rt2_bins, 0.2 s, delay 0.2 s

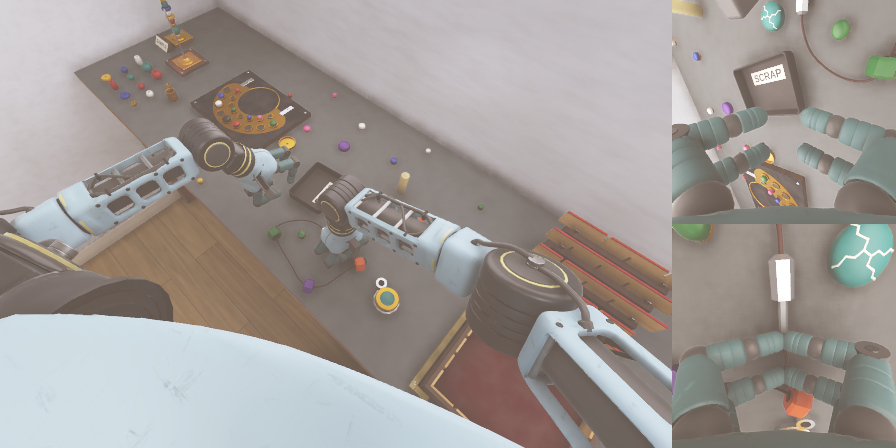R 405 130 0, -1 0 -100, 84 -54 -1, 0, tips 19 -6 109, 19 6 109, -19 5 110, -19 -5 110. L 470 296 108, 43 -28 -86, -73 46 -51, 25, tips 19 20 109, 19 -20 109, -19 -20 109, -19 20 109. Base. Head 22 60. Camera 115 28 674, 46 18 -87, 37 -93 0

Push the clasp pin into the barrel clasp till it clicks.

0 128 128 128 128 128 128 255 128 128 128 128 128 128 128 128 128 128 128 128 128 128 128 128 128 128 198 128 128 128 128 128 128 128 128 128 128 128 128 128 128 128 128 128
